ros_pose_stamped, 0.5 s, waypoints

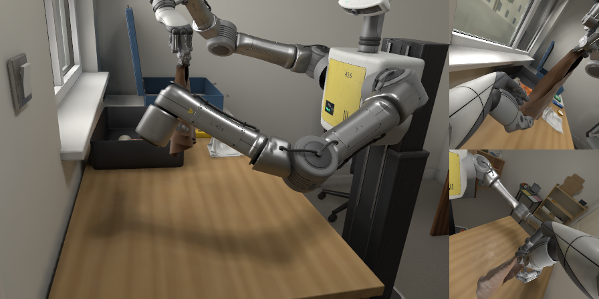R 650 3 402, -6 -2 -100, -34 94 0, 0, tips 18 48 134, 28 55 136, 7 51 135, -11 47 60. L 673 73 229, -68 -61 -41, -67 74 0, 34, tips 14 -26 135, 25 -75 136, 7 -76 136, -11 -44 71. Base. Camera 791 1065 551, -24 -90 -36, -97 23 5
right_pose: {position: {x: 0.6505, y: 0.0028, z: 0.4025}, orientation: {x: 0.171, y: -0.985, z: 0.006, w: 0.034}}
right_gripper: {position: 0.0000}
right_thumb: {thumb_x: 0.0181, thumb_y: 0.0477, thumb_z: 0.1340}
right_index: {index_x: 0.0279, index_y: 0.0548, index_z: 0.1359}
right_middle: {middle_x: 0.0068, middle_y: 0.0514, middle_z: 0.1347}
right_ring: {ring_x: -0.0106, ring_y: 0.0468, ring_z: 0.0603}
left_pose: {position: {x: 0.6730, y: 0.0728, z: 0.2289}, orientation: {x: 0.303, y: -0.783, z: 0.195, w: 0.507}}
left_gripper: {position: 0.0335}
left_thumb: {thumb_x: 0.0144, thumb_y: -0.0256, thumb_z: 0.1347}
left_index: {index_x: 0.0254, index_y: -0.0750, index_z: 0.1355}
left_middle: {middle_x: 0.0068, middle_y: -0.0756, middle_z: 0.1355}
left_ring: {ring_x: -0.0106, ring_y: -0.0436, ring_z: 0.0712}
base: {forward: 0.0000, left: 0.0000, turn_left: 0.000}

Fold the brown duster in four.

right_pose: {position: {x: 0.6506, y: 0.0026, z: 0.4025}, orientation: {x: 0.171, y: -0.985, z: 0.006, w: 0.033}}
right_gripper: {position: 0.0002}
right_thumb: {thumb_x: 0.0208, thumb_y: 0.0742, thumb_z: 0.1213}
right_index: {index_x: 0.0208, index_y: 0.0383, index_z: 0.1286}
right_middle: {middle_x: 0.0049, middle_y: 0.0396, middle_z: 0.1274}
right_ring: {ring_x: -0.0106, ring_y: 0.0463, ring_z: 0.0602}
left_pose: {position: {x: 0.6511, y: 0.0504, z: 0.2140}, orientation: {x: 0.307, y: -0.781, z: 0.197, w: 0.507}}
left_gripper: {position: 0.0321}
left_thumb: {thumb_x: 0.0143, thumb_y: -0.0258, thumb_z: 0.1347}
left_index: {index_x: 0.0255, index_y: -0.0754, index_z: 0.1356}
left_middle: {middle_x: 0.0068, middle_y: -0.0747, middle_z: 0.1355}
left_ring: {ring_x: -0.0106, ring_y: -0.0432, ring_z: 0.0709}
